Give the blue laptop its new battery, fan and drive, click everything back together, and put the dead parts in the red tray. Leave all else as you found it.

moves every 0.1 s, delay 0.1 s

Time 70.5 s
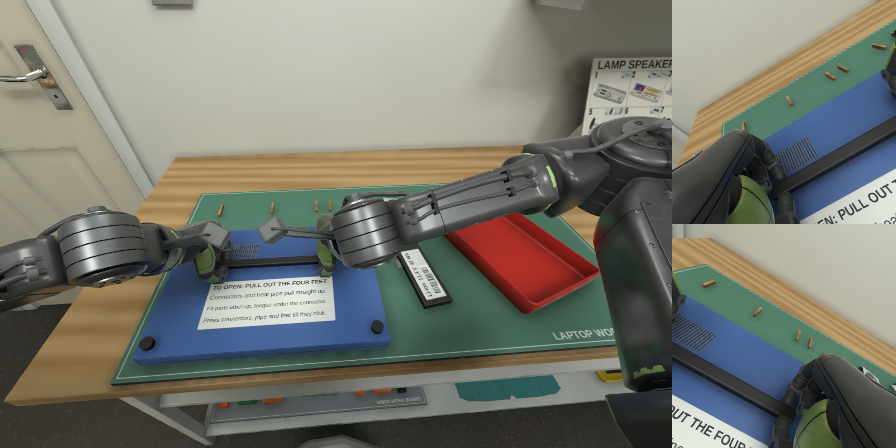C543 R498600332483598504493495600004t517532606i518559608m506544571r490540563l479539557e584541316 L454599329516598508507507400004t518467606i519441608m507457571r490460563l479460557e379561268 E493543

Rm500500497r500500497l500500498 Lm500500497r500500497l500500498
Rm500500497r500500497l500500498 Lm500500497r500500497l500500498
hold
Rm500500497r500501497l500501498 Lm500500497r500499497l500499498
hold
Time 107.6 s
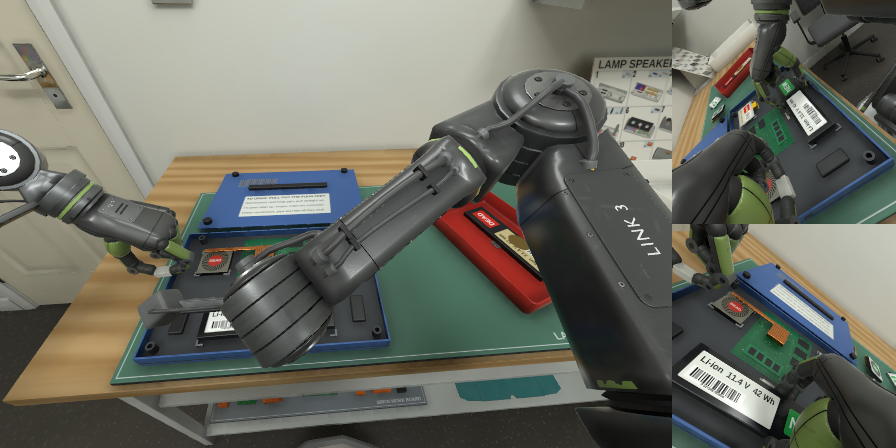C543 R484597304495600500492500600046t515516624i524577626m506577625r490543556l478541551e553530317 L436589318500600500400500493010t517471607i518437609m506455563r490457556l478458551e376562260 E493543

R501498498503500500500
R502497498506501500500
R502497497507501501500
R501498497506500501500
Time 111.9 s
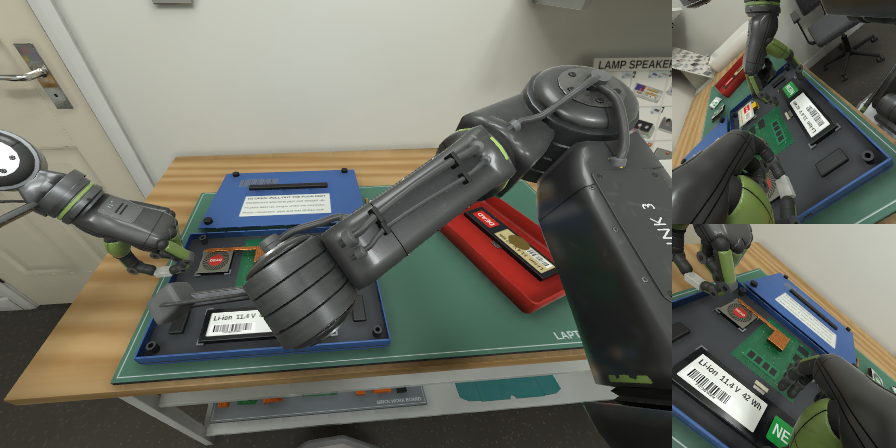C543 R486592305494600498478500598061t515507624i524583625m506583625r490540566l478539560e562530317 L437589318500600500400500493010t517471607i518437609m506455563r490457556l478458551e376562260 E493543

R517500513500469498500e553512492 L531498496
R517500512500469498500e547509488 L540499494
R516499512500469499500 L546499493
R516500512500468499500 L550499493
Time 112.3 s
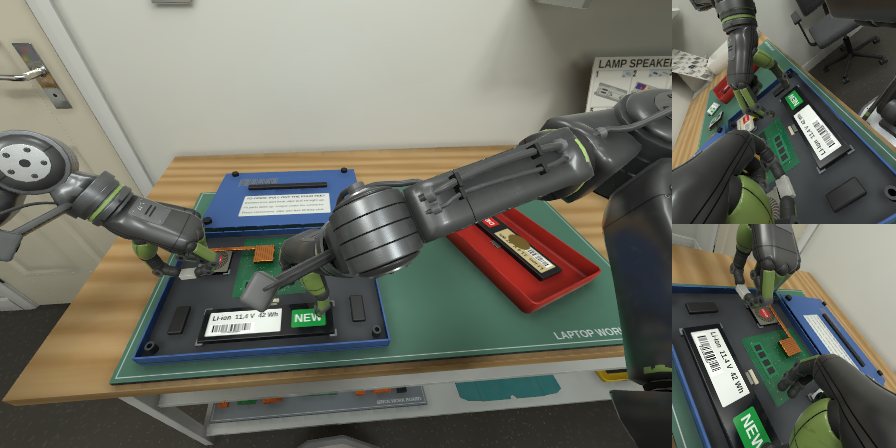C543 R493592311498600495437503578057t515511624i524583625m506583625r490540566l478539560e585534314 L449589317500600500400500493010t517471607i518437609m506455563r490457556l478458551e378563265 E493543

R516500512501468498500 L552500493
R516500513501469498500 L548505494
R516500512501469499500 L536515495e515504519
R516500511502470499500 L523520496
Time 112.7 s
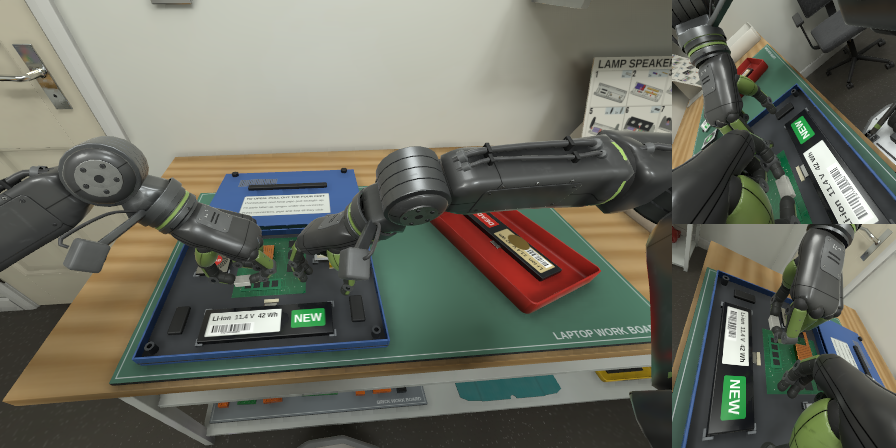C543 R500593317503600496409504541057t515511624i524583625m506583625r490540566l478539560e598540309 L470590314500600500400500493010t517471607i518437609m506455563r490457556l478458551e386564278 E493543

R514500510502473499500 L511518497
R511500508502478499500 L503513498
R507499505501484499500 L500506499
R504499503501490499500
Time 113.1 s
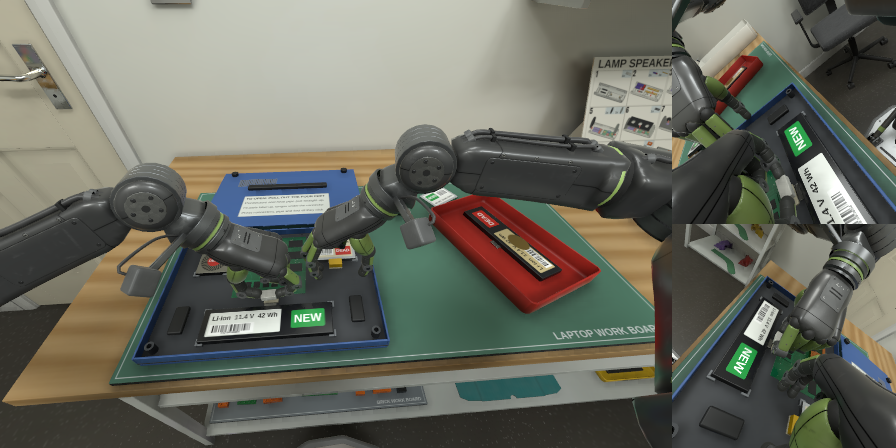C543 R506593321505600499400505506057t515511624i524583625m506583625r490540566l478539560e602546307 L477597313500600500400500493010t517471607i518437609m506455563r490457556l478458551e389567280 E493543

R502499501
R501499499500499500500
hold
hold
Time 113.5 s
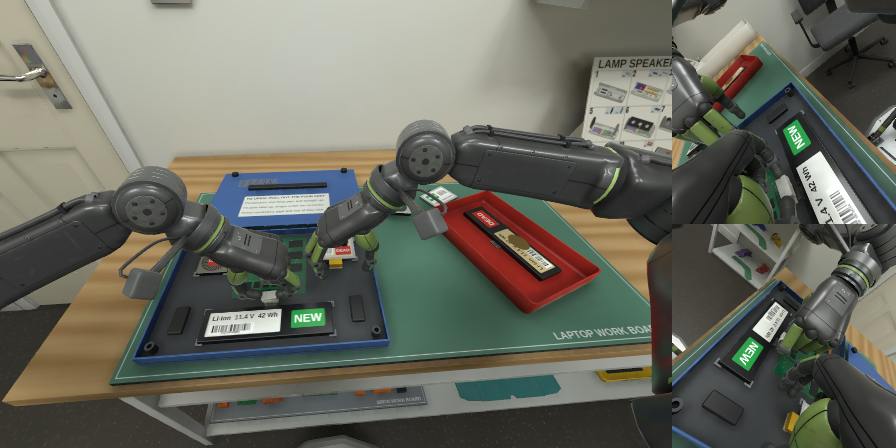C543 R507593323505600500400505493057t515511624i524583625m506583625r490540566l478539560e601547307 L477598313500600500400500493010t517471607i518437609m506455563r490457556l478458551e389568280 E493543

L500501500499500501500t500490495i502513493
L500503501t501487494i503515491
L500505500
L500506499
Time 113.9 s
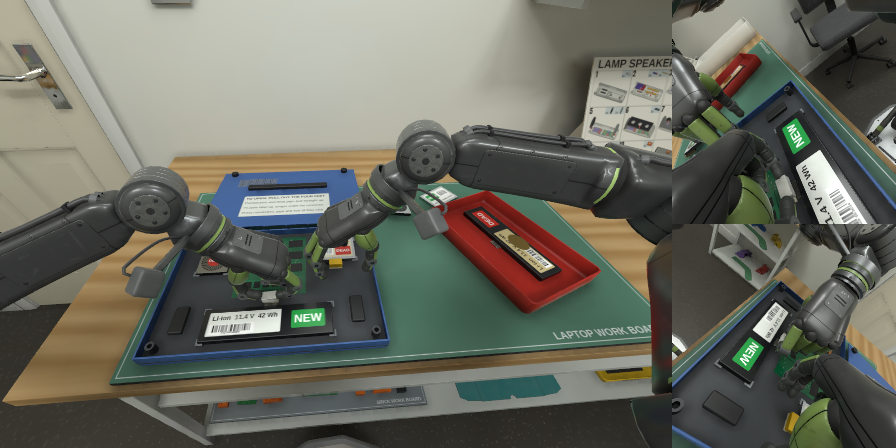C543 R507593323505600500400505493057t515511624i524583625m506583625r490540566l478539560e601547307 L477599313499600499400499493010t517471607i518437609m506455563r490457556l478458551e389568281 E493543

L500506498
L500506497500501500500
L500505498500502500500
L500506499
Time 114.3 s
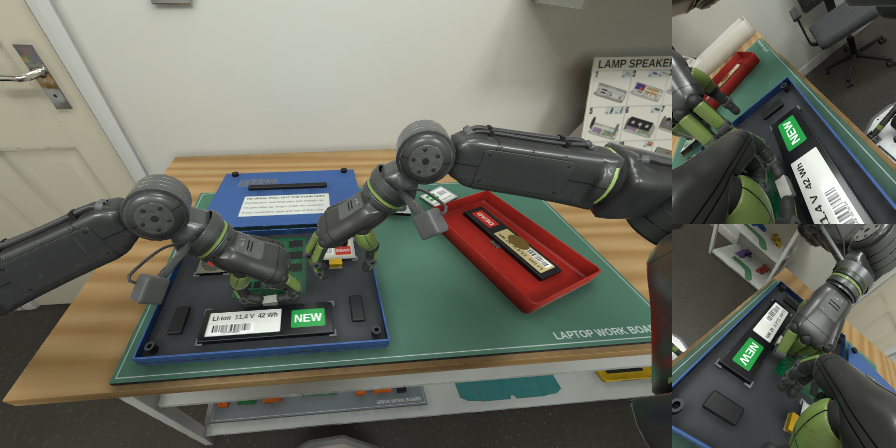C543 R507593323505600500400505493057t515511624i524583625m506583625r490540566l478539560e601547307 L477601313499600500400499493011t517471607i518437608m506455563r490457556l478458551e389569280 E493543

L500506499
L500505499499501501500
L500503499499500501500
L500501499500499500500
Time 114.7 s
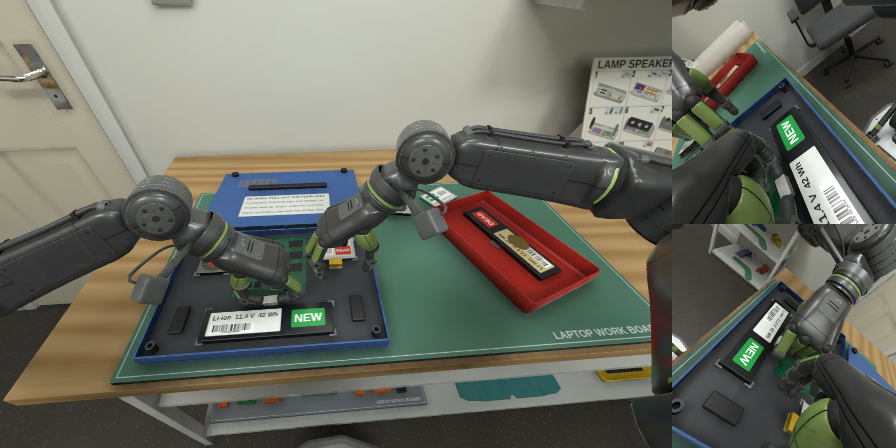C543 R507593323505600500400505493057t515511624i524583625m506583625r490540566l478539560e601547308 L477602313499600500400499495011t518471606i518436608m506455563r490457556l478458551e389569281 E493543

L500500499500498500500
L500499499
hold
hold
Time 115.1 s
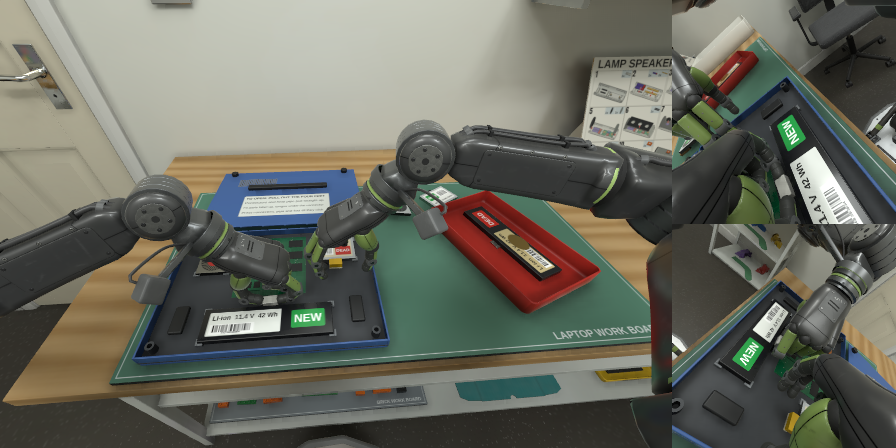C543 R507593323505600500400505493057t515511624i524583625m506583625r490540566l478539560e601547307 L477602313499600499400499493011t518471607i518437608m506455563r490457556l478458551e389569280 E493543

Rt500498500i500503500m500503500 Lt500493497i502508496
Lt500500499i500501500
Rm500502500 Lt500502500i500498500
L500498499t499505500i499496500
L500491499t499509500i499491499m500501503r500501502l500501501
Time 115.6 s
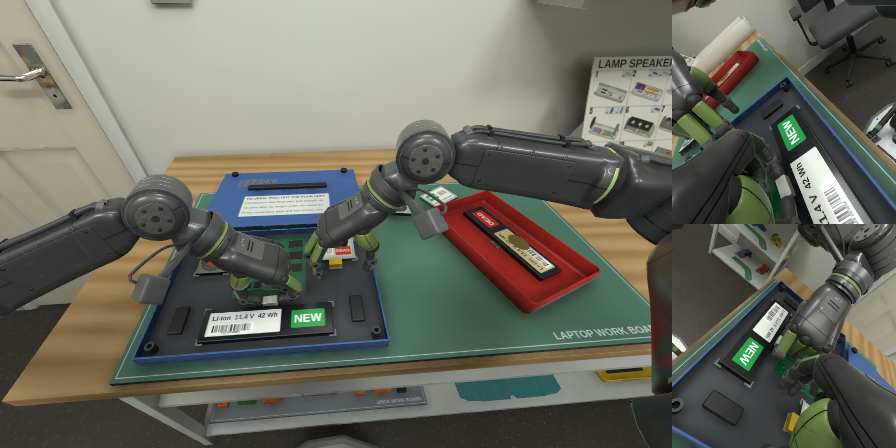C543 R507593323505600500400505493061t515509624i524585625m506585625r490540566l478539560e601547307 L477602313499600499400499493013t518472606i518435608m506455563r490457556l478458551e389569280 E493543

L500484501t499506500m500501506r501503504l501503503
L498478508r500501505l500501504
L495476518i500499500m500500506r500501503l501501503
L490483533501500499500t500499500m500501505r500500502l501501505
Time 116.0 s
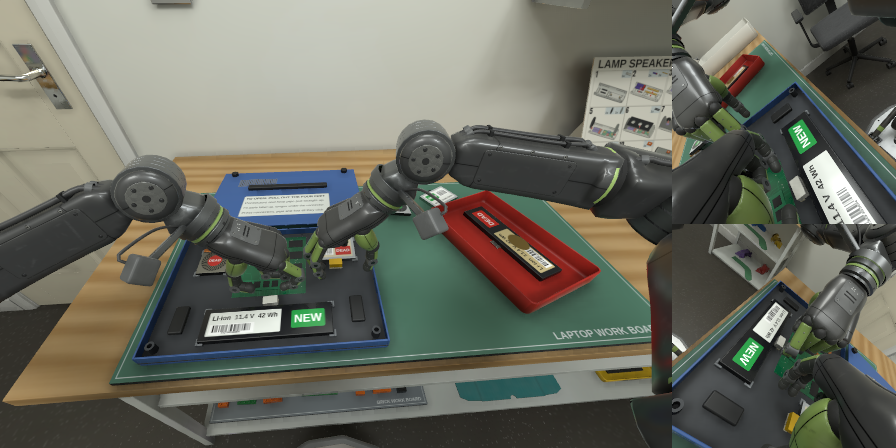C543 R507593323505600500400505493061t515509624i524585625m506585625r490540566l478539560e601547307 L476595316499600499400499493023t517479606i517427607m506456569r490459560l478460554e390567281 E493543

L487494543m500501504r500500502
R500500500 L487502542501500500500m500500503r500500502l500500504e510500510
L489505535r500500502l500500502e509499509
L493508522501500500500r500500502
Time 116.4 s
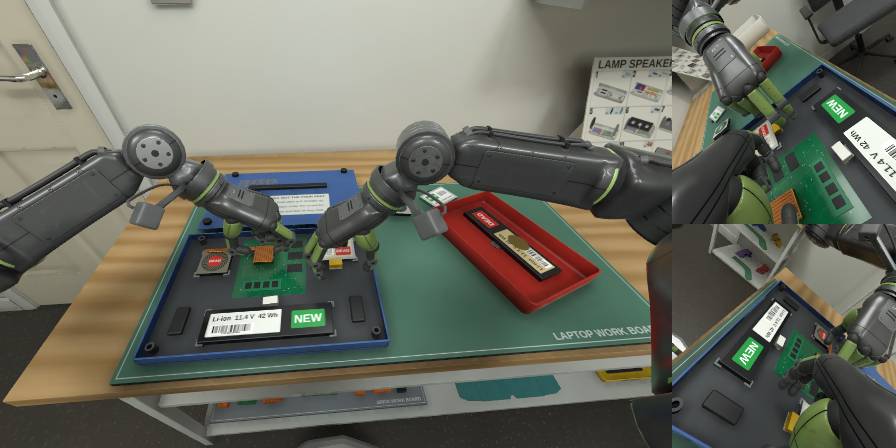C543 R507593323505600500400505493061t515509624i524585625m506585625r490540566l478539560e601547307 L471593333500600500400500493022t517479606i517427607m506456574r490459563l479461559e394566286 E493543

L497510510r500500502
L499506503r500500502
hold
Lr500501501
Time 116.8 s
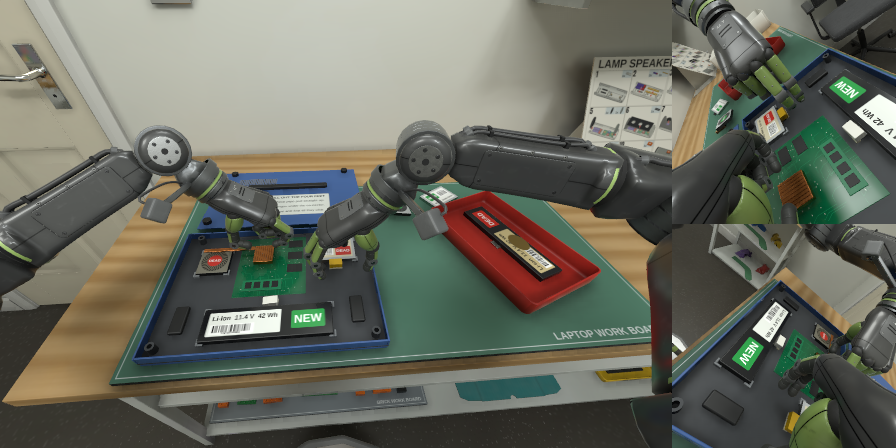C543 R507593323505600500400505493061t515509624i524585625m506585625r490540566l478539560e601547307 L469596338500600500400500493022t517478606i517427607m506456574r490459565l479461560e395566287 E493543

hold
R500500499 L500500499t499505500i499495500
R500503499 L500505499
R500508499 L500511499
R500512499e500501500 L500513499i500499500
R500514499501500500500e500502500 L500512499
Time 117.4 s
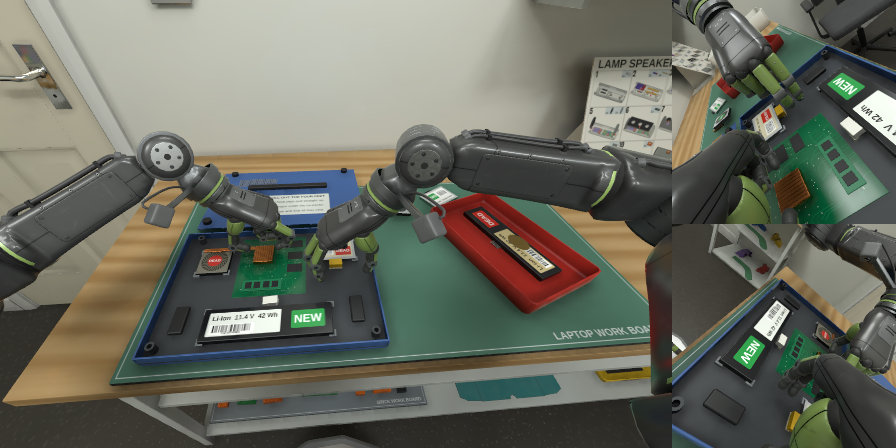C543 R507595323505600500400505493061t515509624i524585625m506585625r490540566l478539560e601548307 L469599338500600500400500493028t516483606i516423607m506456574r490460566l479461560e395568287 E493543

R501512499 L500507499
R501509499
hold
R501505500i500500501
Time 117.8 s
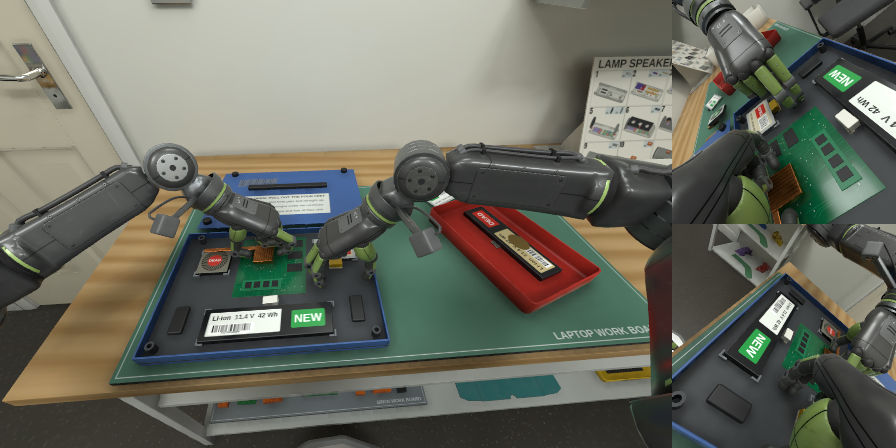C543 R507599323505600501400505493061t515509624i524585625m506585625r490540566l478539560e602549307 L469602338500600500400500493029t516483607i516422607m506456574r490460566l479461560e395570287 E493543

hold
Rm500501501
Lt501495500i501505500
R501507499
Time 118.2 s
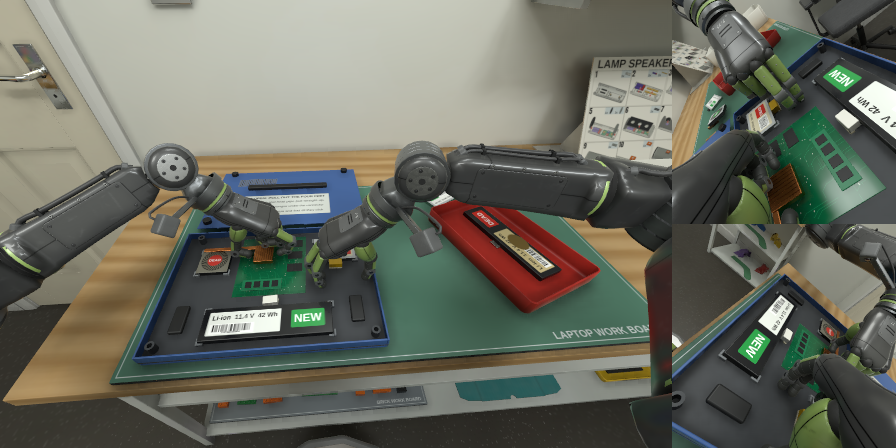C543 R507599323504600501400504493061t515509624i524585625m506585625r490540566l478539560e602549307 L469602338500600500400500493029t516483607i516422607m506456574r490460566l479461560e395570287 E493543

R502509499i500501500 Li501505500
R502511499m500502501 Lt500497500i500505500
R502512499 Li500505500
Lt499503500i500505500
